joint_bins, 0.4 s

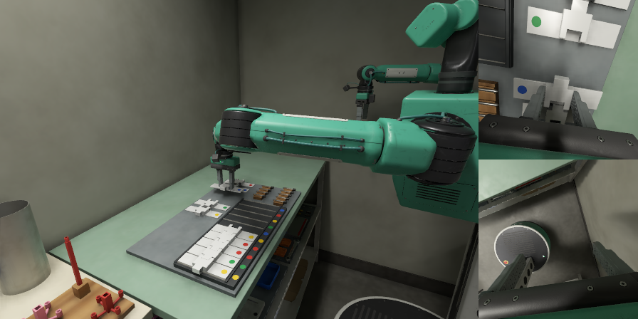R joints 24 112 -7 126 -64 92 -149, 361 -452 266, 0 0 -100, 0 -100 0, 110. L joints 97 27 -109 73 -79 76 -36, 711 172 60, 1 0 -100, 99 17 1, 41. Torso joints 553. Base. Camera 84 869 465, 59 -75 -30, -79 -61 -4

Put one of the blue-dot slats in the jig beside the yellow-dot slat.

128 128 127 128 128 128 127 255 139 178 123 193 117 127 145 72 128 128 128 128
